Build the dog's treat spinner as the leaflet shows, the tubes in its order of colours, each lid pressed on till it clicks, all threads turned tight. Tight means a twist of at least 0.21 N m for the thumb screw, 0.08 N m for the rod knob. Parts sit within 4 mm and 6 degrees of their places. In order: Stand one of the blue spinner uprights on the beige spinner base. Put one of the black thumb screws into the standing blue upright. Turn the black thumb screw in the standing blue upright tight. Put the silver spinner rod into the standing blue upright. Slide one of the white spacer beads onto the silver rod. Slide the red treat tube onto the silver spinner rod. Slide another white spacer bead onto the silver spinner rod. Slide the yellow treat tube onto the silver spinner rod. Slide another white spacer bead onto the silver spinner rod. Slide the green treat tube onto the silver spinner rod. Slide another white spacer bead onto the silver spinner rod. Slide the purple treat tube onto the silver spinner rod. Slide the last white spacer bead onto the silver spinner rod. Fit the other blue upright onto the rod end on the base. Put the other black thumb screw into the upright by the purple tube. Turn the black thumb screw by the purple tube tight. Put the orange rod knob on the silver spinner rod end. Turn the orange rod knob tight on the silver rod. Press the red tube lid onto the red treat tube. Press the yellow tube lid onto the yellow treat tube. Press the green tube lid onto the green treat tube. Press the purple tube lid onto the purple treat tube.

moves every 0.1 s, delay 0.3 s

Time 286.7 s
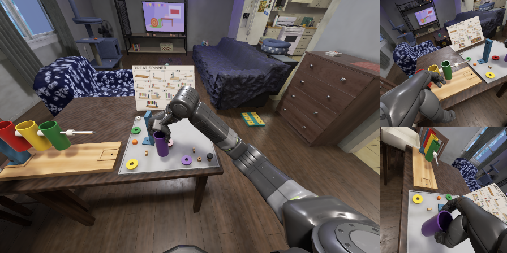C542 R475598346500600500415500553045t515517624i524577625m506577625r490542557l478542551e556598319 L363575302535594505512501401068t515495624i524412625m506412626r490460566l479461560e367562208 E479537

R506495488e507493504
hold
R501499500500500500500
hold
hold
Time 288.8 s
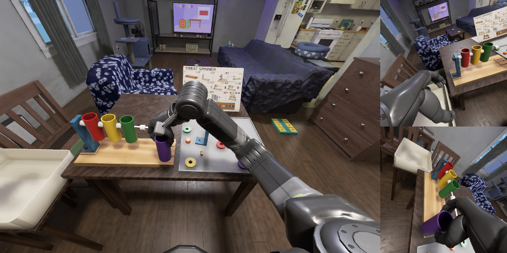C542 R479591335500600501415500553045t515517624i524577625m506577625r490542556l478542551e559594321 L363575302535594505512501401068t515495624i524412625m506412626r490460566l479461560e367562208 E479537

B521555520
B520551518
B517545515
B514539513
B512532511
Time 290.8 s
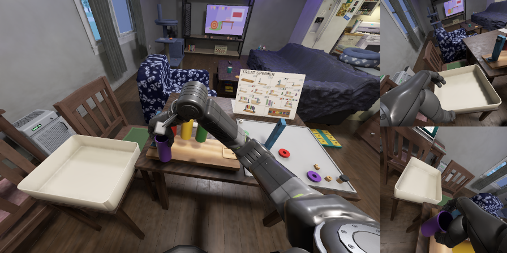C542 R479591335500600501415500553045t515517624i524577625m506577625r490542556l478542551e559594321 L363575302535594505512501401068t515495624i524412625m506412626r490460566l479461560e367562208 E479537

R505475502e507471514
R519466500500503500500e524459516
R537467494499505501500e541460509
R553473489499507501500e557464500
R559480485499508501500e561473491
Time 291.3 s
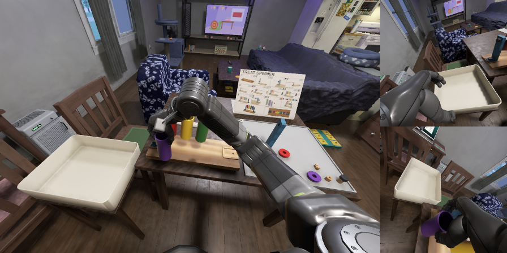C542 R480587335500600501415500553045t514517624i524577625m506578625r490543556l478542551e560589323 L363575302535594505512501401068t515495624i524412625m506412626r490460566l479461560e367562208 E479537

R561485484499508501500
R560487484499508501500
R561490487499508501500
R562493490500509501500
R558499497500508500500t502520496
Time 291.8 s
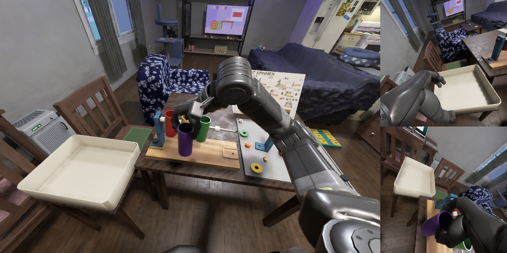C542 R503575330498600500422499563045t514517624i524577625m506578625r490543556l478542551e585574322 L363575302535594505512501401068t515495624i524412625m506412626r490460566l479461560e367562208 E479537

R552504504499508500500
R545508509499507501500
R538510512499506500500
R531511514500505500500e533424435
R527511516500504500500e517431448
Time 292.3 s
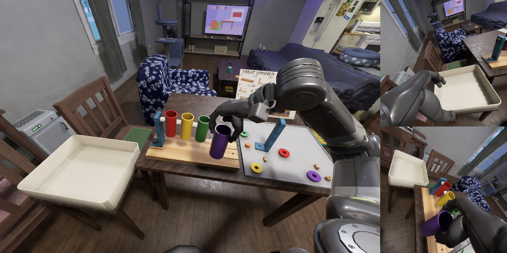C542 R530573327497600500432498573045t514517624i524577625m506578625r490543556l478542551e615567301 L363575302535594505512501401068t515495624i524412625m506412626r490460566l479461560e366562208 E479537

R530512519501506501500
R537517524500507501500
R545522530500508501500
R549525532500508501500t503520496
R548525532501508501500
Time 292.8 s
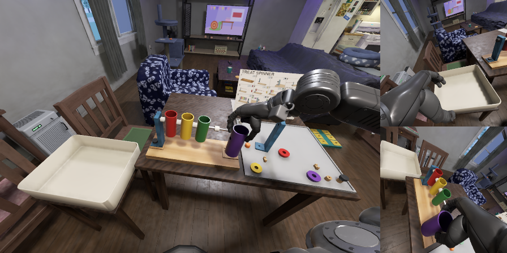C542 R546579334496600500438498579045t514517624i524577625m506578625r490543556l478542551e629539273 L363575302535594505512501401068t515495624i524412625m506412626r490460566l479461560e367562208 E479537

R545526534500509501500
R530523531500508501500
R503516522500504501500
R483507512
R482501504
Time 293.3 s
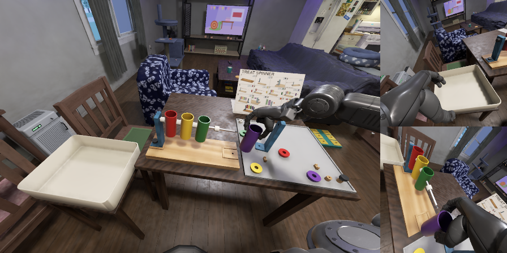C542 R569591350494600500450497587045t515517624i524577625m506578625r490543556l478542551e630533266 L363575302535594505512501401068t515495624i524412625m506412626r490460566l479461560e366562208 E479537

hold
hold
hold
hold
hold
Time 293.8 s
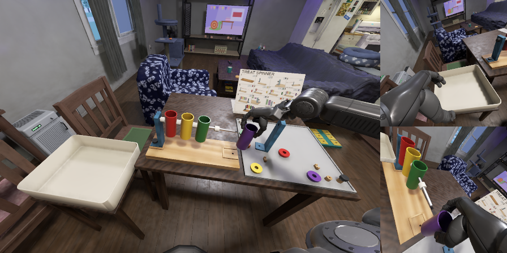C542 R567596356493600500453496588045t515517624i524577625m506578625r490543556l478542551e630539273 L363575302535594505512501401068t515495624i524412625m506412626r490460566l479461560e366562208 E479537

hold
R500499500
hold
R499500500
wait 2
R500499500
hold
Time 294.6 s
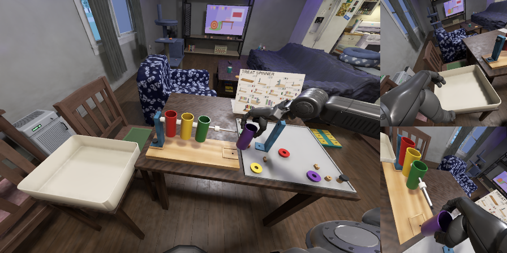C542 R567596356493600501453496588045t515517624i524577625m506578625r490543556l478542551e629539273 L363575302535594505512501401068t515495624i524412625m506412626r490460566l479461560e366562208 E479537

hold
R498499501
R495498501500501501500
R491498502500502501500
R489498502
R487498502
R487497502
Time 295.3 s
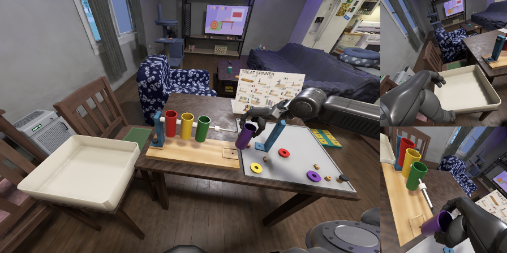C542 R566596356492600501454496589045t515517624i524577625m506578625r490543556l478542551e629540274 L363575302535594505512501401068t515495624i524412625m506412626r490460566l479461560e366562208 E479537

R485498502t500520496
R482498502
R480498502
R479497502
R478497502
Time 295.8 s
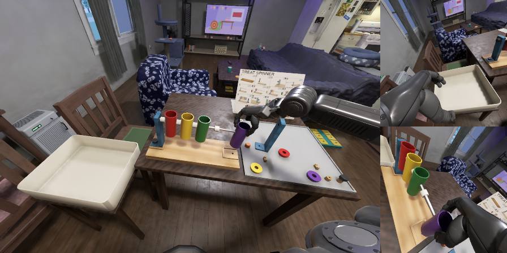C542 R559595357492600501455496589045t515517624i524577625m506578625r490543556l478542551e629546278 L363575302535594505512501401068t515495624i524412625m506412626r490460566l479461560e366562208 E479537

R476497503
R468497504
R461497505
R467497504
R480498502
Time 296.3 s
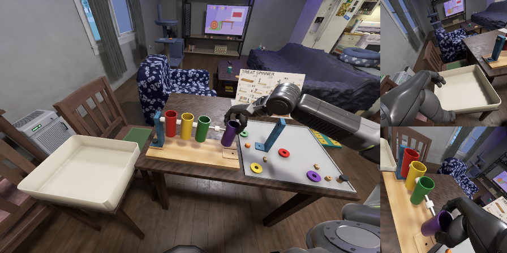C542 R548594359492600501455496589045t514517624i524577625m506578625r490543556l478542551e625559288 L363575302535594505512501401068t515495624i524412625m506412626r490460566l479461560e366562208 E479537

R493498500
Rt503520496
hold
hold
hold
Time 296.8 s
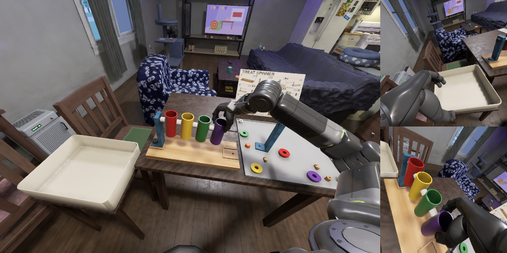C542 R536593360492600501455496589045t514517624i524577625m506578625r490543556l478542551e616571299 L363575302535594505512501401068t515495624i524412625m506412626r490460566l479461560e367562208 E479537

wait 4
R501500499
hold
hold
hold
Rt500510499i500495499m500495499
Rt499500500i500499500m500499500
Rt500499500i500501500m500501500
Rt500499500i500502500m500502500
Rt500499500i500503500m500502500
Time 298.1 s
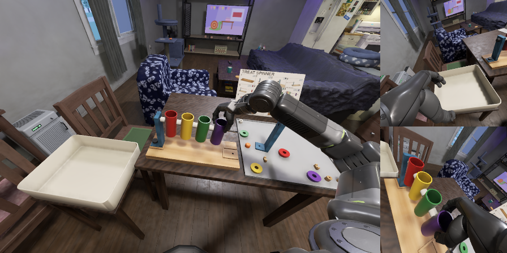C542 R537593360492600501455496589046t515517624i524577625m506578625r490543556l478542551e616571299 L363575302535594505512501401068t515495624i524412625m506412626r490460566l479461560e367562208 E479537

Rt500498500i500503500m500503500
Rt500494500i499505500m500505500r500498504l500499503
Rt500495500m500504500r500499504
Rr500498507l501498506
Rl501499503
Rr500500504
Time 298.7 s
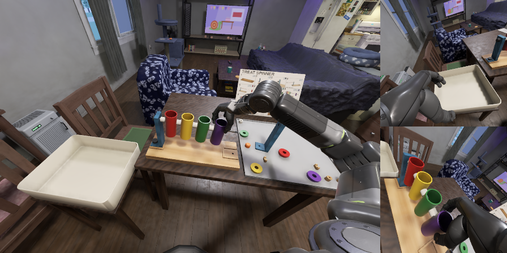C542 R537594360492600501455496589054t515513624i524582625m506582625r490542556l478541551e616571299 L363575302535594505512501401068t515495624i524412625m506412626r490460566l479461560e367562208 E479537

Rr500500502l500500502
Rr500500502
hold
Rr500500502l501500502
R501497500t500503500i500497500m500497500
R501486500t500509500i500492500m500491500
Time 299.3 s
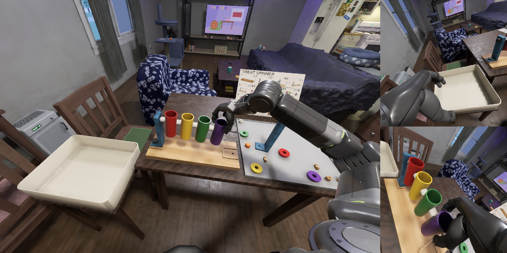C542 R537594360492600501455496589060t515509624i524584625m506584625r490541565l478539558e616571299 L363575302535594505512501401068t515495624i524412625m506412626r490460566l479461560e367562208 E479537

R503474503500501500500t500512500i500488500m500488500
R514470517500506500500t500502500i500499500m500499500
R527474532500510499500t500507499i500499500m500498499r500500498l500500499
R536483542499513499500t501516498i499496499m500495498r500500497l500500497
R539491546499514499500t501522496i499489498m500490497
R539500547499515499500t501518496i499489498m500490498r500500497l501500497
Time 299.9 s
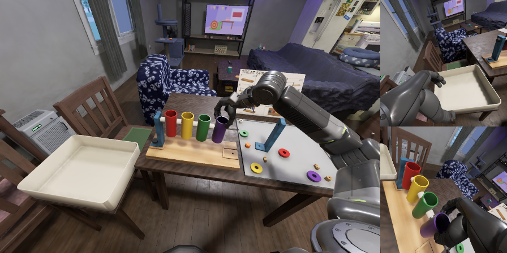C542 R539586362493600501457496590048t515514625i524577626m507577626r490541566l479539559e614570301 L363575302535594505512501401068t515495624i524412625m506412626r490460566l479461560e367562208 E479537

R538505546500515498500t499494502i501500501m500501502r500500502l500500503
R530507535500512498500i501502501m500502502r500500502l500500502
R516505518501507499500l500500503
Rr500500501
hold
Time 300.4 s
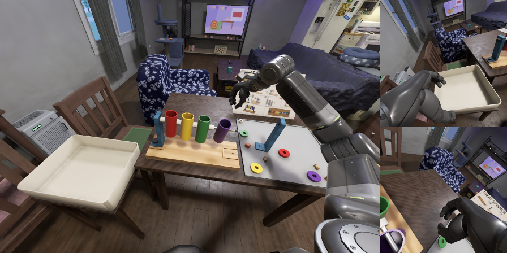C542 R557583384494600500479499598019t516535622i523568624m506568624r490541563l479539557e609570306 L363575302535594505512501401068t515495624i524412625m506412626r490460566l479461560e366562208 E479537

hold
hold
hold
hold
hold
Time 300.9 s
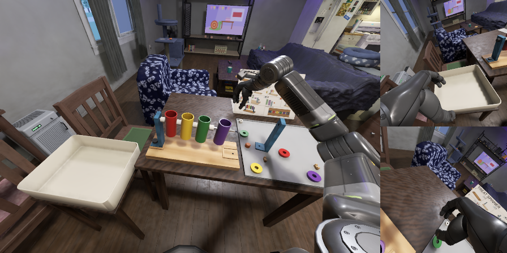C542 R561584389495600501485498599033t515523625i524571625m506571625r490541566l479539559e609570307 L363575302535594505512501401068t515495624i524412625m506412626r490460566l479461560e366562208 E479537

hold
hold
hold
hold
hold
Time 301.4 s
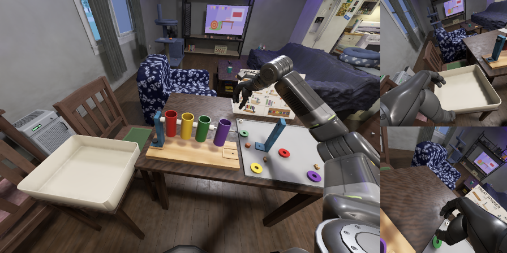C542 R561584389495600501485498599033t515523625i524571625m506571625r490541566l479539559e609570307 L363575302535594505512501401068t515495624i524412625m506412626r490460566l479461560e366562208 E479537

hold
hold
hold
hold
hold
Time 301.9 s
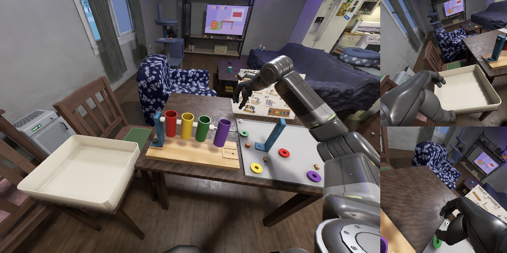C542 R561584389495600501485498599033t515523625i524571625m506571625r490541566l479539559e609570307 L363575302535594505512501401068t515495624i524412625m506412626r490460566l479461560e367562208 E479537

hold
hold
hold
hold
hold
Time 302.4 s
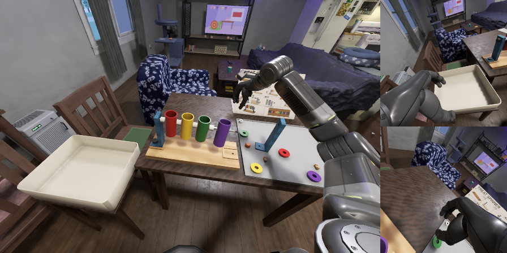C542 R561584389495600501485498599033t515523625i524571625m506571625r490541566l479539559e609570307 L363575302535594505512501401068t515495624i524412625m506412626r490460566l479461560e367562208 E479537

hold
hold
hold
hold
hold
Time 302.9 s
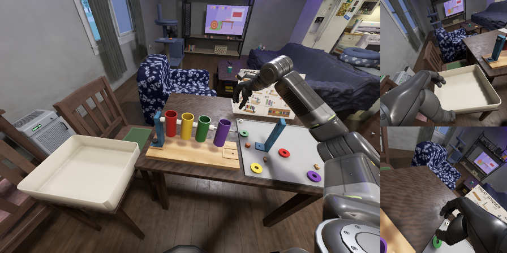C542 R561584389495600501485498599033t515523625i524571625m506571625r490541566l479539559e609570307 L363575302535594505512501401068t515495624i524412625m506412626r490460566l479461560e366562208 E479537

R507508507500503500500
R514519515500506500500
R521531524499510499500
R525536529499512499500
R527540532499513499500
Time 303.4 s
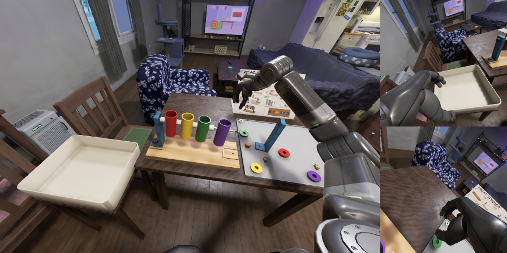C542 R561585390495600502487498599033t515523625i524571625m506571625r490541566l479539559e609571307 L363575302535594505512501401068t515495624i524412625m506412626r490460566l479461560e367562208 E479537

R528541532500513498500
R527540532500513498500
R527539532500513498500
R527539532500513498500
R527539532501513498500
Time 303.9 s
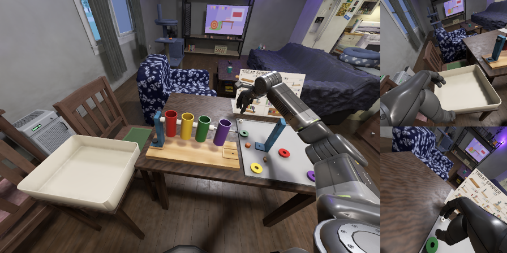C542 R573603404497600500506500600033t515523625i524571625m506571625r490541566l479539559e604576310 L363575302535594505512501401068t515495624i524412625m506412626r490460566l479461560e366562208 E479537

R524534527501511499500
R519526521501509499500
R511514512
hold
R501499500501501499500
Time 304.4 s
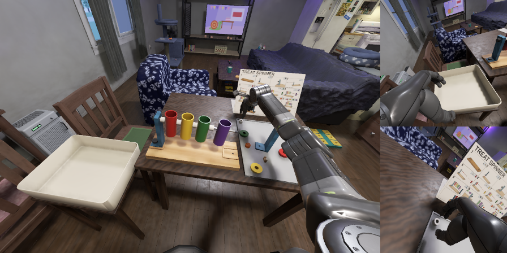C542 R586623419499600499526501596033t515523625i524571625m506571625r490541566l479539559e590579318 L363575302534594505512501401068t515495624i524412625m506412626r490460566l479461560e366562207 E479537

hold
hold
hold
hold
hold
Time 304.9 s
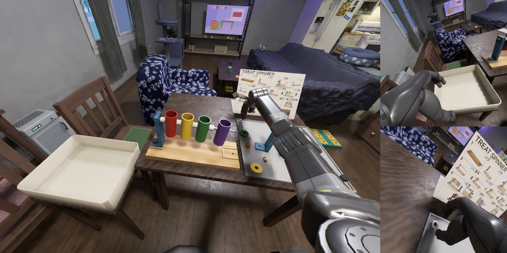C542 R589626423500600500531500595033t515523625i524571625m506571625r490541566l479539559e586578321 L363575302535594505512501401068t515495624i524412625m506412626r490460566l479461560e367562207 E479537

hold
R500497499
hold
hold
hold
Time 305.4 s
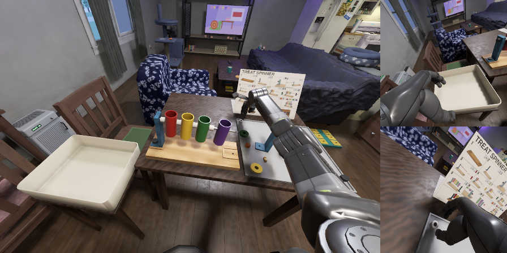C542 R589626423500600500531500595033t515523625i524571625m506571625r490541566l479539559e586579320 L363575302535594505512501401068t515495624i524412625m506412626r490460566l479461560e367562207 E479537

R500514500
R501528500
R500532500499499500500
R500521500
R500510500500500500500
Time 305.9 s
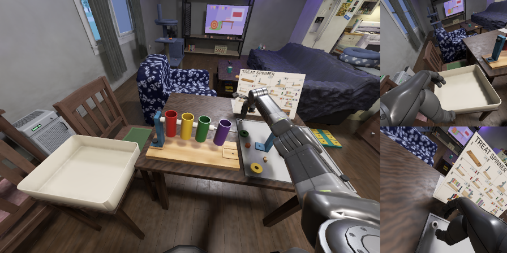C542 R589627423500600500531500595033t515523625i524571625m506571625r490541566l479539559e585579321 L363575302535594505512501401068t515495624i524412625m506412626r490460566l479461560e367562208 E479537

hold
hold
Rt500504499i500499500m500498500
Rt500510499i500493500m500492500
Rt500512500i500490500m500488500
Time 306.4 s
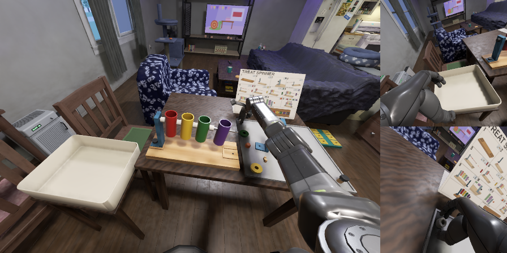C542 R589638423500600499531501595033t515523625i524571625m506571625r490541566l479539559e581581322 L363575302535594505512501401068t515495624i524412625m506412626r490460566l479461560e367562207 E479537

Ri500490500
Rt501502499i499500500m500500499
Rt502509497i499500499m500500498r500500497l500500498
Rt502514495i499497498m499497497l501500497
Rt501512496i499495498r500500497
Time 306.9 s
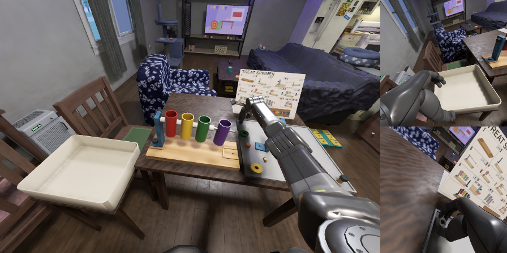C542 R589637423500600499531501595018t514530625i524563626m507562626r490541566l479539559e581581322 L363575302535594505512501401068t515495624i524412625m506412626r490460566l479461560e367562207 E479537

Rt501511497i499491498m500493498r500500497l501501497
Rr500500497
Rr500500497l500500498
Rm500495499r500500497l500500498
hold
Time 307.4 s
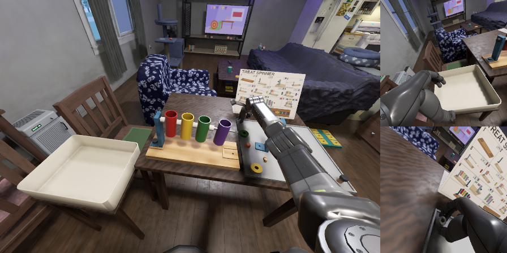C542 R589637423500600499531501595016t515533624i524565625m506563624r490541562l479540556e581581322 L363575302535594505512501401068t515495624i524412625m506412626r490460566l479461560e367562207 E479537

Rt501512496r500501497l500501498
R500492498500500501500
R499479496500501503500
R499465492500502508500r499501499l500501499
R497455487499503514500
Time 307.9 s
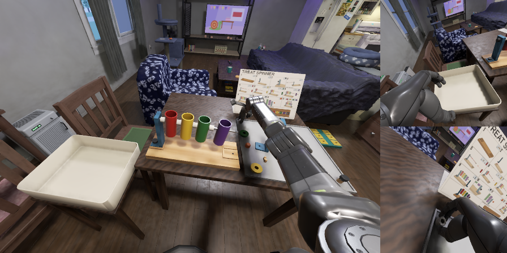C542 R589637423500600499531501595016t515532624i524565625m507562625r490541558l479541552e581581322 L363575302535594505512501401068t515495624i524412625m506412626r490460566l479461560e367562207 E479537

R496450484498503518500e527488490
R494450483498503520500
R494452482498503520500
R494453482498504520500
R494454480498504521500
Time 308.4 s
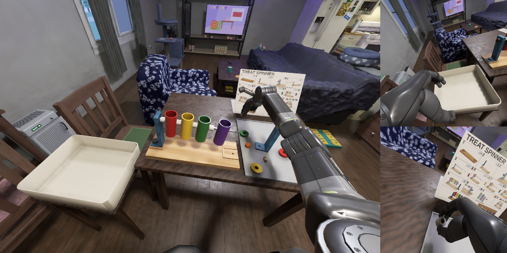C542 R587619418481598499534508594016t515532624i524565625m507562625r490542556l478542551e591578318 L363575302535594505512501401068t515495624i524412625m506412626r490460566l479461560e366562207 E479537

R494457478497504521500
R495463474497503520500
R495468470498503520500
R495474464498504521500
R496479460498504521500
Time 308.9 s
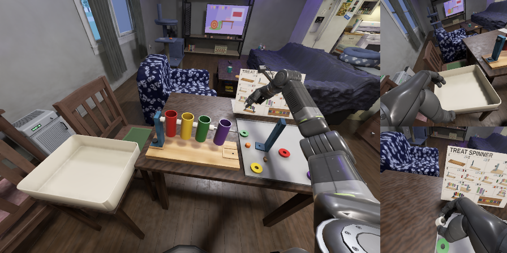C542 R583597409449586498535522591016t515532624i524565625m507562625r490542556l478542551e601574313 L363575302535594505512501401068t515495624i524412625m506412626r490460566l479461560e366562208 E479537

R496484459498504519500e536496459
R496489463498503516500e534488460
R496492466498502514500e525495465
R495494468499501514500e514512470
R495495465499502515500e507527471
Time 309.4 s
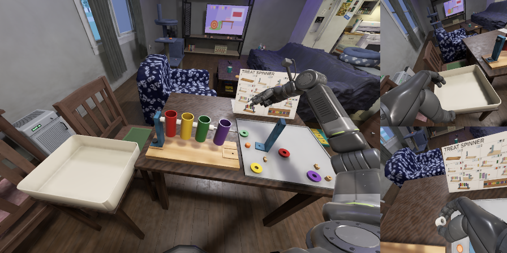C542 R579586391425566501532535588016t515532624i524565625m507562625r490542556l478542551e615576298 L363575302535594505512501401068t515495624i524412625m506412626r490460566l479461560e366562208 E479537

R496495463498503515500e501536472
R497496459498503517500e495544471
R497498457498503518500
R497505458498503520500
R497511463498504520500
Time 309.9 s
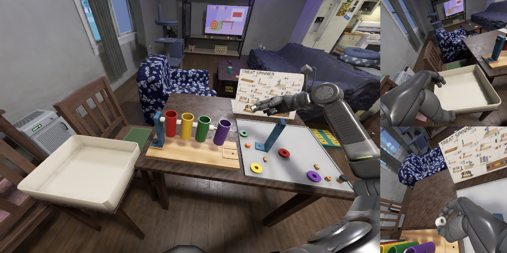C542 R576582375411546504526544586016t515532624i524565625m507562625r490542556l478542551e622582282 L363575302535594505512501401068t515495624i524412625m506412626r490460566l479461560e366562208 E479537

R497522473498504520500
R498532482498503520500
R495541490498503520500
R489545495498504520500
R480536498499504516500
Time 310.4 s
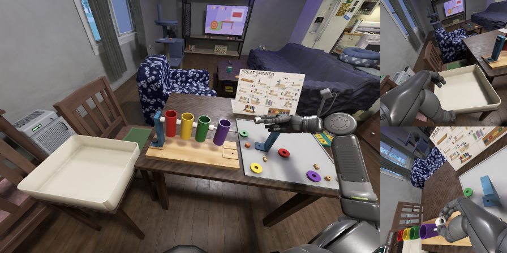C542 R574586358402515509516553583016t515532624i524565625m507562625r490542556l478542551e614605266 L363575302535594505512501401068t515495624i524412625m506412626r490460566l479461560e366562208 E479537

R472517499500503509500
R476502500500502503500
hold
R498499500
hold
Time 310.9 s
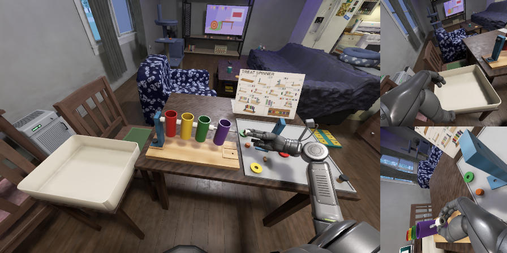C542 R566601356402490515506557582016t515532624i524565625m507562625r490542556l478542551e599621256 L363575302535594505512501401068t515495624i524412625m506412626r490460566l479461560e366562208 E479537

hold
R500500500
hold
hold
Rt500511496m500496498r500501499
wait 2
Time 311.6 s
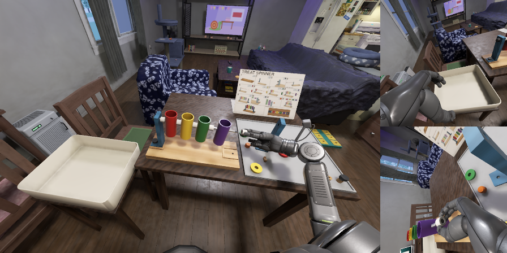C542 R564600356402490515507558581016t515532624i524565625m507562625r490542556l478542551e598622256 L363575302535594505512501401068t515495624i524412625m506412626r490460566l479461560e366562208 E479537

hold
hold
R500500501
R500501501
hold
hold
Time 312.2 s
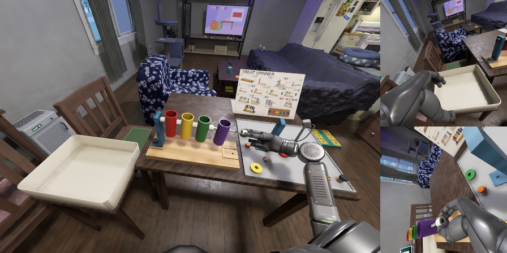C542 R564600356402490515507558581016t514532623i524564625m507563625r490543556l478542551e598622256 L363575302535594505512501401068t515495624i524412625m506412626r490460566l479461560e366562208 E479537

hold
R498500501
R495500501500501499500
R492500502500501498500t502511497
R490500502500501498500
R489499502
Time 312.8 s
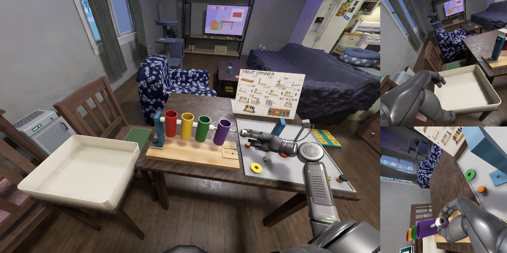C542 R563601356402490515507558581016t514532623i524564625m507563625r490543556l478542551e598622256 L363575302535594505512501401068t515495624i524412625m506412626r490460566l479461560e366562208 E479537

R487499501
R485498502
R482498503
R481498503
R483499502
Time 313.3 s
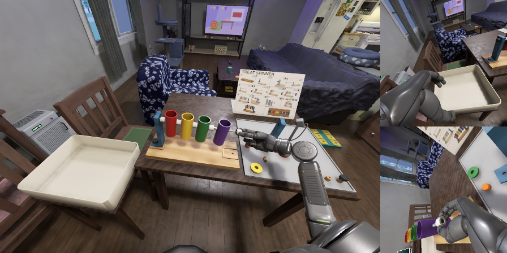C542 R558601357402493517509557581016t514532623i524564625m507562625r490543556l478542551e597623256 L363575302535594505512501401068t515495624i524412625m506412626r490460566l479461560e366562208 E479537

R486499502
R489499501
R492499501
R493500501
hold
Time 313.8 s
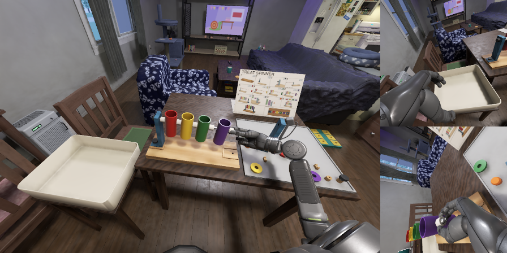C542 R550600358402492517509557581016t515532623i524564625m507562625r490543556l478542551e595624258 L363575302535594505512501401068t515495624i524412625m506412626r490460566l479461560e367562208 E479537

hold
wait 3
Ri498492497
hold
hold
Rt501506499i500496499m500499500
